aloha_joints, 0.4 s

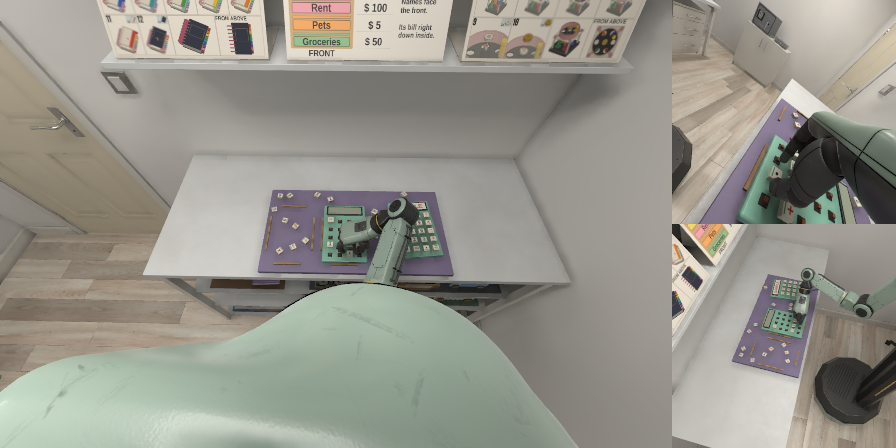R joints 4 14 86 42 -110 -98, 500 101 917, -2 8 -100, -27 96 8, 16, tips 20 32 149, 20 81 150, 8 53 78, -14 51 69. Torso joints 788. Base. Camera 96 21 1754, 50 16 -85, 31 -95 0
[0.063, 0.241, 1.496, 0.731, -1.912, -1.713, 0.14, 0.020, 0.032, 0.149, 0.020, 0.081, 0.150, 0.008, 0.053, 0.078, -0.014, 0.051, 0.069, 0.788, 0.000, 0.000, 0.000]

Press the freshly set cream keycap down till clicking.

[0.009, 0.233, 1.497, 0.735, -1.874, -1.675, 0.16, 0.020, 0.030, 0.149, 0.020, 0.083, 0.150, 0.008, 0.052, 0.085, -0.014, 0.048, 0.079, 0.788, 0.000, 0.000, 0.000]
